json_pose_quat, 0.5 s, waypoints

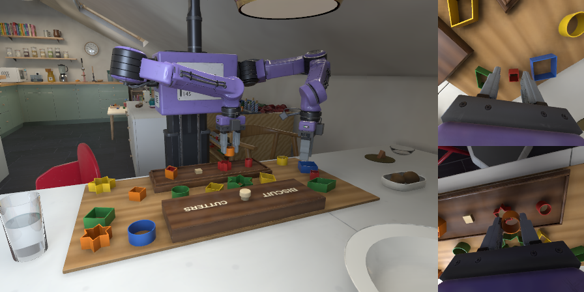R 343 38 103, 0 -1 -100, 1 100 -1, 36. L 482 265 97, 0 0 -100, -62 78 0, 42. Base. Camera 1150 -332 366, -89 36 -27, 37 93 1
{"right": {"position": [0.343, 0.038, 0.103], "rotation": [0.002, -0.005, -1.000, 0.007], "gripper": 0.036}, "left": {"position": [0.482, 0.265, 0.097], "rotation": [0.003, 0.330, -0.944, 0.001], "gripper": 0.042}, "base": [0.000, 0.000, 0.000]}

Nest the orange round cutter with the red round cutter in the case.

{"right": {"position": [0.348, 0.114, 0.087], "rotation": [0.002, -0.005, -1.000, 0.001], "gripper": 0.033}, "left": {"position": [0.500, 0.299, 0.060], "rotation": [0.000, 0.437, -0.899, -0.003]}, "base": [0.000, 0.000, -0.001]}
